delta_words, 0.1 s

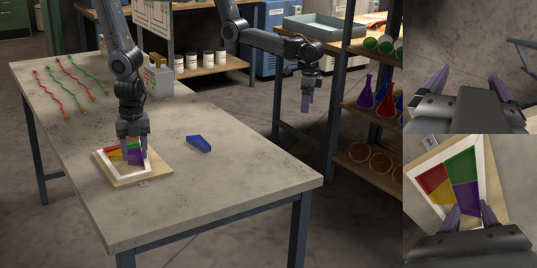R -202 635 1205, 0 100 0, 97 0 25, 46. L 402 664 1658, 0 100 0, -36 0 -93, 94. Base. Camera 674, 0 43 90, 100 1 0

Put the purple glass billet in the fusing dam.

R down 1 tipaway 0 open 15 L right 0 B500500500
